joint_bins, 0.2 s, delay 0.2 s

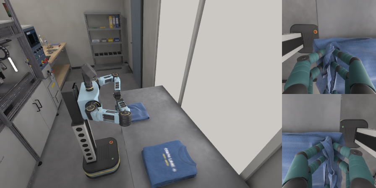R joints 96 38 -108 134 81 -77 -84, 314 -86 847, 3 0 -100, -100 -1 -3, 17, tips 18 -17 130, 19 15 131, -19 16 131, -19 -16 130. L joints 86 38 -99 134 -103 84 97, 308 78 846, 3 0 -100, 100 0 3, 12, tips 18 15 131, 19 -13 131, -19 -13 131, -19 12 130. Torso joints 639. Base. Camera 240 -1063 1810, 22 80 -56, 96 -26 1

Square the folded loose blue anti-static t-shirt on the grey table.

127 128 128 122 130 129 122 37 128 128 128 128 128 128 128 128 128 128 128 128 127 128 128 122 129 126 122 22 128 128 128 128 128 128 128 128 128 128 128 128 128 103 128 128
